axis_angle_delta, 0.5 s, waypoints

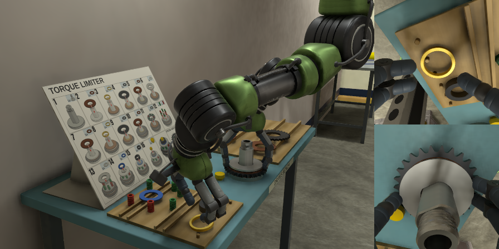R 293 173 38, 0 0 -100, -92 -39 0, 82, tips 0 -51 145, 12 49 146, -12 49 147. L 282 467 41, -10 -17 -98, 88 -47 0, 44, tips 0 32 130, 12 -30 130, -12 -30 131. Base. Camera 14 1018 392, 46 -85 -28, -88 -47 0

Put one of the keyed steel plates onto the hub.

right position: 0.5 -0.6 1.7; rotation: 0.32 -0.54 -0.78 0.7; gripper: 9.6; thumb: 0.0 -0.6 0.0; index: 0.0 0.7 0.0; middle: 0.0 0.6 0.0
left position: 0.0 0.0 0.0; thumb: 0.0 0.0 0.0; index: 0.0 0.1 0.0; middle: 0.0 -0.1 0.0
base: 0.0 0.0 0.0
